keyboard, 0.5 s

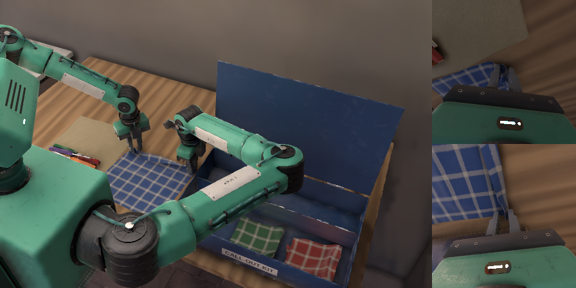R -74 1016 950, 0 100 0, 42 0 91, 20. L -276 1017 1046, 0 100 0, 86 0 50, 20. Base. Camera 1041, 0 69 72, 100 -1 0

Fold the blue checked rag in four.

R> d9 r20 w31 z5 L> d10 r20 w36 e2 z11
